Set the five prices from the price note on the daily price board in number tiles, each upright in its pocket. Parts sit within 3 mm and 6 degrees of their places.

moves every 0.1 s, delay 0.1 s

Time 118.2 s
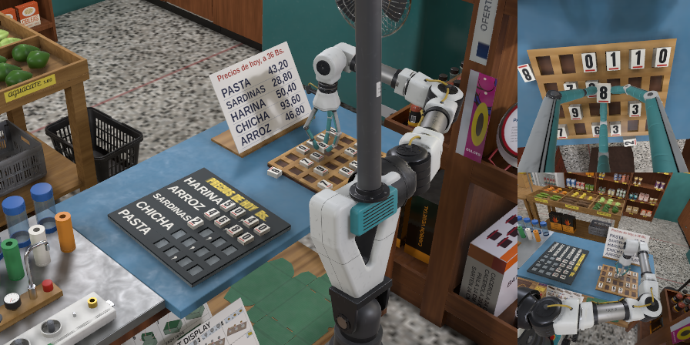C535 R551833763500600500599500513029t500479700i518511700m482510700e629770722

R446497439500526500500e471501511
R443498436500528500500e466501512
R442498435500529500500e462501512
R442499435499529500500
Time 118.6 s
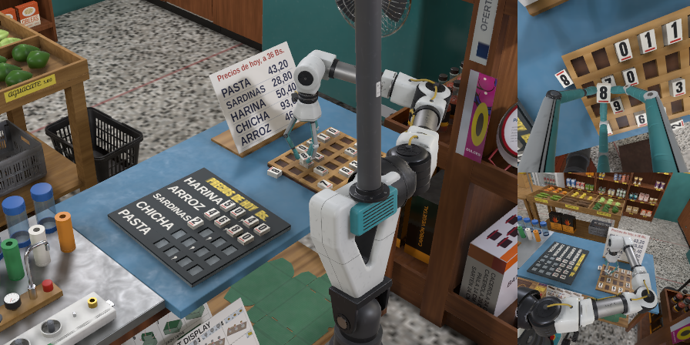C535 R533833744500600501599500484029t500479700i518510700m482510700e619770725

R443499436499529500500
R443499436499529500500
R443499436500529500500
R443498435500529500500
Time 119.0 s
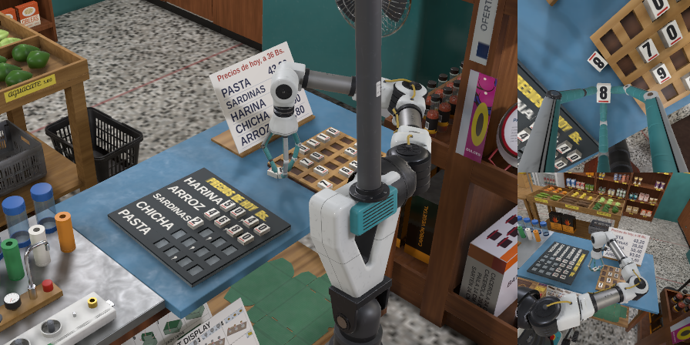C535 R515833725500600500589500454029t500479700i518510700m482510700e602772729

R442498435500529500500e435502502
R442498435500529501500
R442499435500529501500
R443499435500529501500
